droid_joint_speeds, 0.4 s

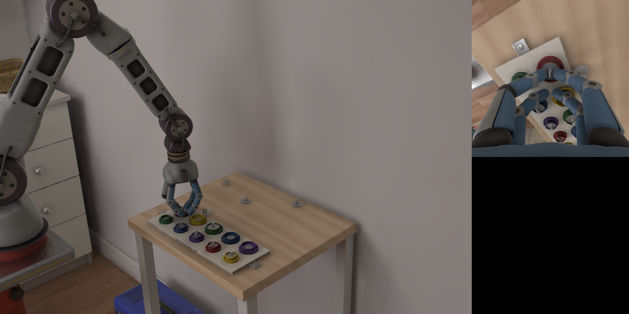R joints 21 27 125 0 28 1, 714 -162 836, 1 0 -100, 92 -39 1, 10, tips 19 -13 145, 18 13 146, -18 10 145, -18 -10 145. Torso joints 357. Base. Camera -122 -1353 1634, 60 69 -41, 74 -67 -5

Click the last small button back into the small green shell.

[-0.04, -0.03, -0.10, 0.00, 0.13, 0.02, 0.89, 0.000, -0.005, 0.002, 0.000, 0.004, 0.002, 0.000, 0.007, 0.003, 0.000, -0.008, 0.003, 0.000, 0.000, 0.000, 0.000]
